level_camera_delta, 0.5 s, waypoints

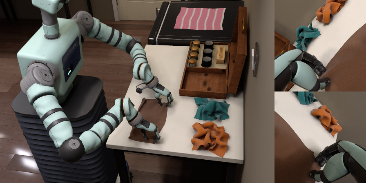R -49 1074 1008, 0 100 0, 96 0 -29, 20, tips 13 24 105, 18 56 105, 3 56 105. L 22 1075 1227, 0 100 1, -97 0 26, 14, tips 13 -27 103, 18 -53 105, 4 -54 104. Base. Camera 1087, -6 62 78, 100 10 0

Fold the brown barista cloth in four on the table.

R500503500500500500503t500497500i499500500 L501502500500500500499t500500501i500501501m500501501 B500500500
